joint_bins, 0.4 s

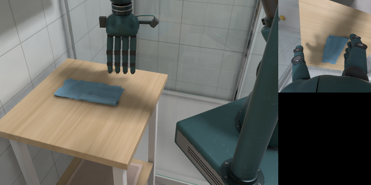R joints -28 25 119 0 35 -122, 436 222 116, 1 0 -100, -86 51 -1, 126, tips 0 -76 145, 35 74 147, 12 74 147, -12 74 147, -35 74 147. Camera -292 533 543, 72 -36 -59, -45 -89 -1

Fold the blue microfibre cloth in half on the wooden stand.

done
